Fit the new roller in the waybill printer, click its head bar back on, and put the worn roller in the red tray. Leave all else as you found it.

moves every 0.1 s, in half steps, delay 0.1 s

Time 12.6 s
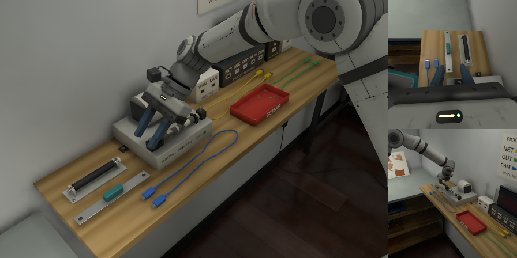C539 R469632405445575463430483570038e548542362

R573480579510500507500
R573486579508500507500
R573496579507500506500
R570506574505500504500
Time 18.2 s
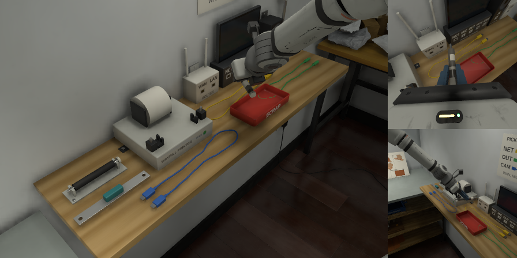C539 R534627465489571570598494521016e570529355

R554534530492562506500
R552538528492560506500
R547538524492558506500
R536534519493548504500
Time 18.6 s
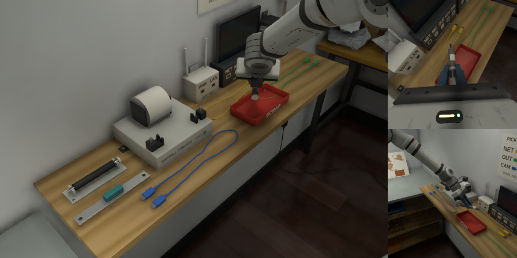C539 R545635470514575565598499479016e566535363

R526524512495534503500
R513512506498518499500
R506502502
hold
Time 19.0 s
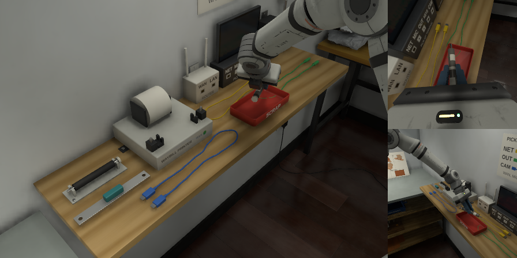C539 R549639473526577558591500459016e564540369

hold
R505516506500502500500
R509536511
R511560513500502500500
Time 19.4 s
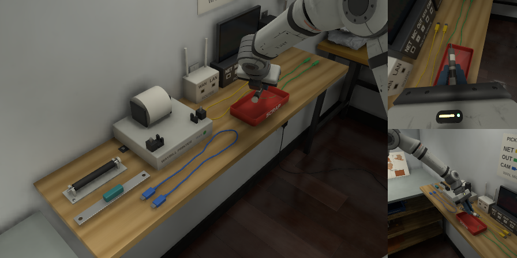C539 R550641473527577558591500458016e564540370

R507566510500502500500
R505558506
R501544502
R502530499
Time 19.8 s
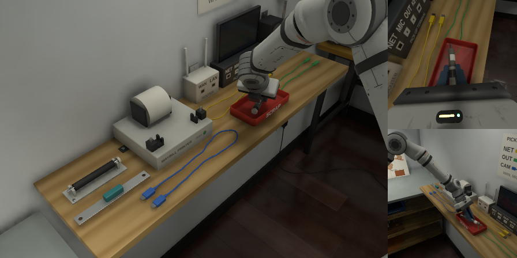C539 R551653475528577557590500457016e562547376

R501522498500500500514
R500512500
hold
hold
